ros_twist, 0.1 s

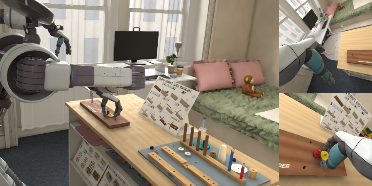R 639 199 47, 0 0 -100, 95 -30 0, 47, tips 20 21 153, 34 88 155, 9 90 155. L 453 576 382, 0 0 -100, -82 -57 0, 119, tips 21 14 152, 30 -130 154, 6 -130 154. Base. Camera -233 -1396 755, 54 79 -29, 84 -54 7

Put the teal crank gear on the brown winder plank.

right_twist: {linear: {x: 0.004, y: -0.013, z: 0.054}, angular: {x: 0.00, y: 0.00, z: 0.00}}
right_gripper: {position: 0.052}
right_thumb: {thumb_x: 0.009, thumb_y: -0.011, thumb_z: 0.000}
right_index: {index_x: 0.000, index_y: 0.011, index_z: 0.000}
right_middle: {middle_x: 0.000, middle_y: 0.013, middle_z: 0.000}
left_twist: {linear: {x: 0.000, y: 0.000, z: 0.000}, angular: {x: 0.00, y: 0.00, z: 0.00}}
left_gripper: {position: 0.119}
left_thumb: {thumb_x: 0.000, thumb_y: 0.000, thumb_z: 0.000}
left_index: {index_x: 0.000, index_y: 0.000, index_z: 0.000}
left_middle: {middle_x: 0.000, middle_y: 0.000, middle_z: 0.000}
cmd_vel: {linear: {x: 0.000, y: 0.000}, angular: {z: 0.00}}
